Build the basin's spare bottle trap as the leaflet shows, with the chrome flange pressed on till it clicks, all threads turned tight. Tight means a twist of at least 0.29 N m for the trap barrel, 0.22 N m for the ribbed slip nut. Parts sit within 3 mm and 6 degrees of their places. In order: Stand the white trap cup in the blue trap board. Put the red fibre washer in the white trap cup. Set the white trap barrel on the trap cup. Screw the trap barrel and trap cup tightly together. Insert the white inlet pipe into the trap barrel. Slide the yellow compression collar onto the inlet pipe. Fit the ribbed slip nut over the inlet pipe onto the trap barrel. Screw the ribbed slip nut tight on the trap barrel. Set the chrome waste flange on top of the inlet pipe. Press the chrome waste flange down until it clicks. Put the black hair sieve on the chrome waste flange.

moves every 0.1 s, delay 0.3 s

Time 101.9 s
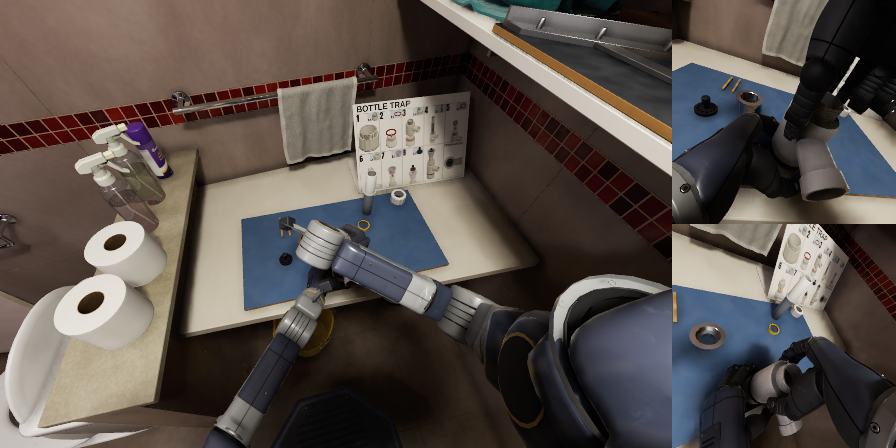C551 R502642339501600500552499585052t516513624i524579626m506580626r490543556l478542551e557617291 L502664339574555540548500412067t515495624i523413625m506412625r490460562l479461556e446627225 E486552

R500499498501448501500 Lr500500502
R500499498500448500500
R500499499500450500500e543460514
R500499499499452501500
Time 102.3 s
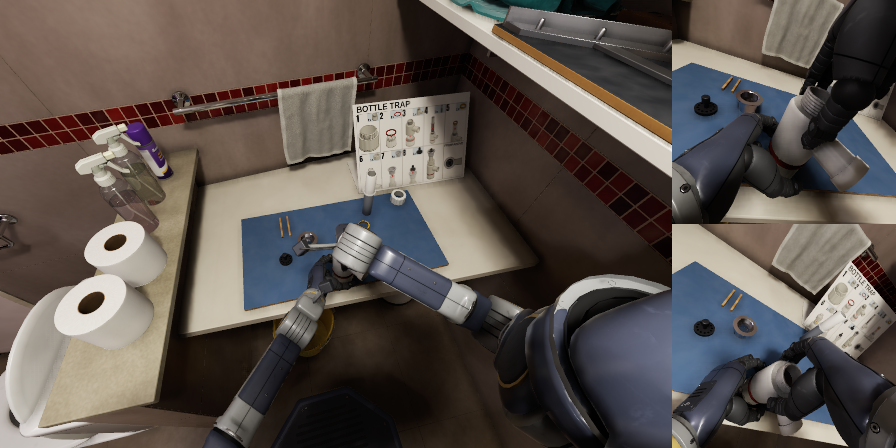C551 R502642340501600500488500599052t516513624i524579626m506580626r490543556l478542551e574615284 L502664339574555540548500412067t515494624i523413625m506412625r490459564l479462559e445627225 E486552

R501499500499454501500t501536491
R500498500500456501500
R500497501500456501500
R499497501500455501500
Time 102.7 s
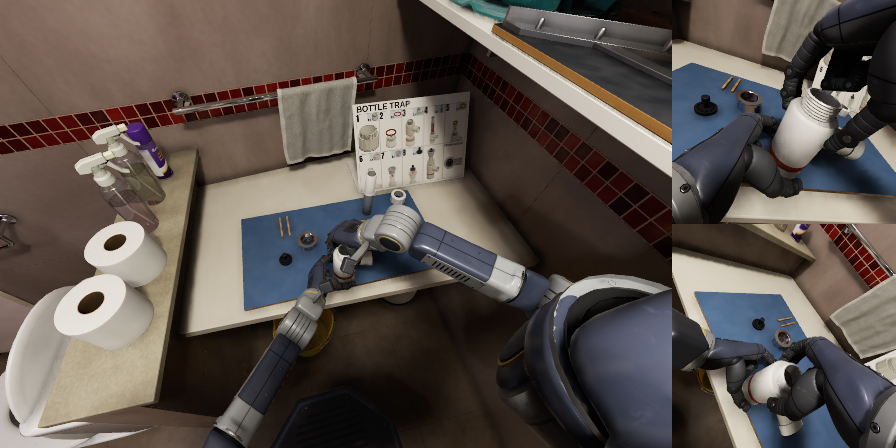C551 R503643339502600501422501563052t516513624i524579626m506580626r490543556l478542551e592599289 L502664339574555540548500412067t515494624i523413625m506412625r490459565l479461560e445627225 E486552

R498498500500453501500
R498498499500451501500
R499498500500449501500
R499499500500449500500e460486534
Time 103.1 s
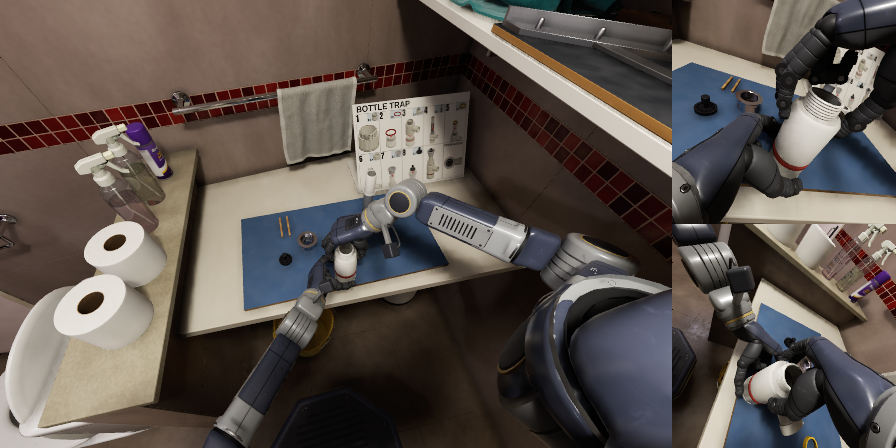C551 R503642340501600501400501500052t515513624i524579626m506580626r490543556l478542551e593587300 L502664339574555540548500412067t515494624i523413625m506412625r490459565l479461560e445627224 E486552

R498499499500449500500
R499499499500448500500e454483528
R499499499501451500500
R499498499500469500500
